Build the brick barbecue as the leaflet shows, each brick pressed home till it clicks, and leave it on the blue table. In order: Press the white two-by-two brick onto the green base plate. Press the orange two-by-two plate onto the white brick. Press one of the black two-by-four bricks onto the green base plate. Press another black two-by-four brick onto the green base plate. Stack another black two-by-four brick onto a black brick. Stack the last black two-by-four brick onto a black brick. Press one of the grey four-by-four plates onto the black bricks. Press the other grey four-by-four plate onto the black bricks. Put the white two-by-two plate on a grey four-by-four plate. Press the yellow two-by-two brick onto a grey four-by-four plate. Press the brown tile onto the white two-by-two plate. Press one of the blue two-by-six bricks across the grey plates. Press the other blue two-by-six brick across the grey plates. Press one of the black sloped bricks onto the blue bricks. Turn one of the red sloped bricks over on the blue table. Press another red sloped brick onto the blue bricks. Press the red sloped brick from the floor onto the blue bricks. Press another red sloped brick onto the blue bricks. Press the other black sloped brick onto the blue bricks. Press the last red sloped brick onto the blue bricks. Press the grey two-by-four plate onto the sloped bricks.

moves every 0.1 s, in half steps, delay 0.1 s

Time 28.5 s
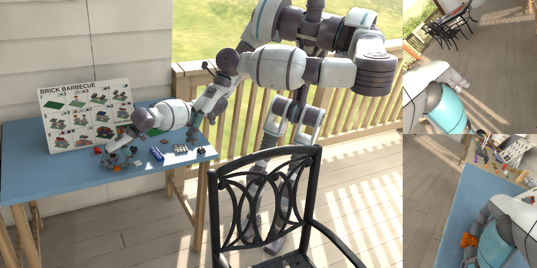C533 R419755559500599488402498479012t524534634i526581636m509554593e526714651 L508667514500600500554500584119t521513652i530370654m506370654e630597495

Rt501507498i502491497m500499496
R500498500i501492498m500500496
R500496500m500500496
R500486500i501491496m500500496
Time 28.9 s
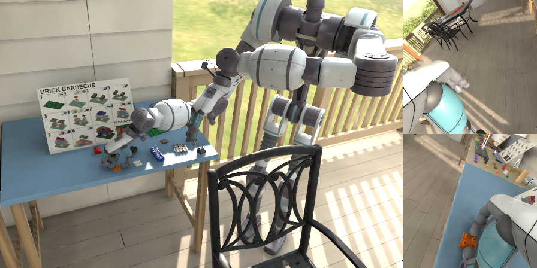C533 R419755559500599488402498479012t525533633i526579635m509554588e526714651 L508667514500600500554500584119t521513652i530370654m506370654e630597495

R500474500m500500496
R500466500
R500466500m500500496
R500474500
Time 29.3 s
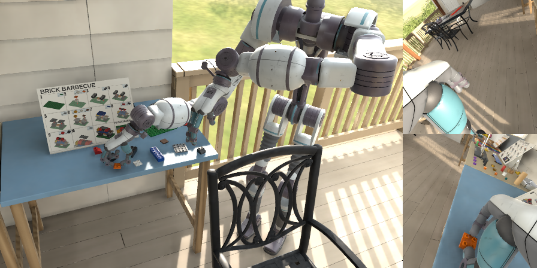C533 R419751559500599488402497479012t525533634i526579636m509554583e526714651 L508667514500600500554500584119t521513652i530370654m506370654e630597495

hold
Rt499506497m500502498
hold
hold
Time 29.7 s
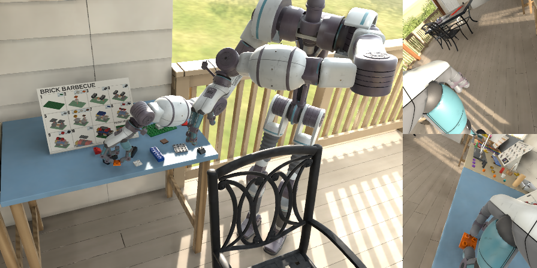C533 R419747559500599488402498479013t525533634i526579636m509554580e525714651 L508667514500600500554500584119t521513652i530370654m506370654e630598495

R511486523500498500500
R523472550500494500500
R533470577500490500500
R539474590500486500500
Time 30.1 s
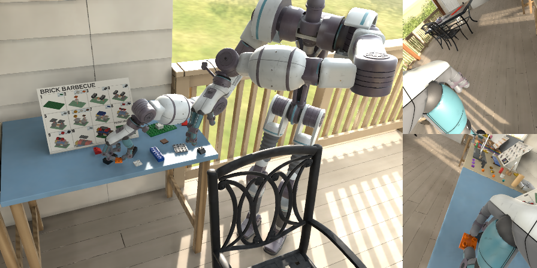C533 R421745563500599488403498478013t524533634i526579636m509556579e526715656 L508667514500600500554500584119t521513652i530370654m506370654e630598495

R542480598499484499500
R543482597499484499500
R542486598500486497500
R542488598500486497500
